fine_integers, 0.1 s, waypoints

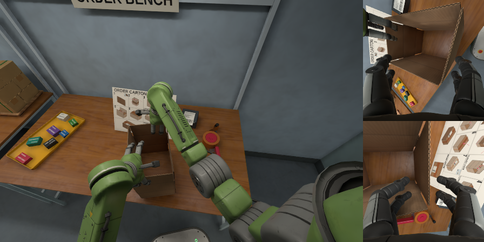R 595 25 291, 25 16 -95, 97 -5 25, 55, tips 18 -36 147, 18 36 146, -18 36 146, -18 -35 146. L 384 94 336, 55 -9 -83, -84 -5 -54, 126, tips 19 74 146, 18 -74 147, -18 -74 147, -18 73 146. Base. Camera 106 -12 890, 63 -12 -77, -18 -98 0
59469,2496,29077,21808,21238,4581,5523,1835,-3571,14661,1842,3552,14616,-1842,3554,14615,-1842,-3548,14610,38368,9424,33608,-19475,19073,-6753,12610,1854,7365,14611,1842,-7405,14656,-1842,-7405,14655,-1842,7343,14642,0,0,0

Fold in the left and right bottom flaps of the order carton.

57606,2372,27660,21965,21816,4147,5586,1835,-3550,14658,1842,3578,14699,-1842,3580,14699,-1842,-3595,14693,40988,9412,31555,-20099,19555,-6034,12568,1851,7424,14690,1842,-7409,14653,-1842,-7408,14653,-1842,7406,14692,-31,-20,1
